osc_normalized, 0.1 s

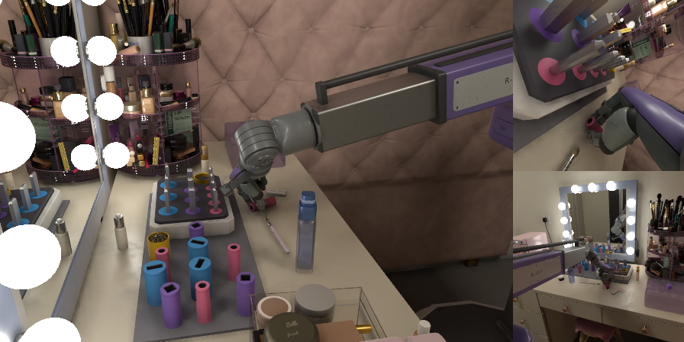R 700 -60 19, -38 -18 -91, 42 -91 0, 17, tips 15 31 122, 24 64 123, 7 63 123, -9 31 78, -18 32 71. Camera 816 745 447, -13 -91 -40, -99 14 0

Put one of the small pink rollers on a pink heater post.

[0.000, 0.000, 0.000, 0.000, 0.000, 0.000, 0.95, 0.006, 0.041, -0.013, -0.003, -0.013, -0.003, 0.000, 0.000, 0.000, 0.002, -0.005, -0.009, 0.003, 0.002, -0.009]
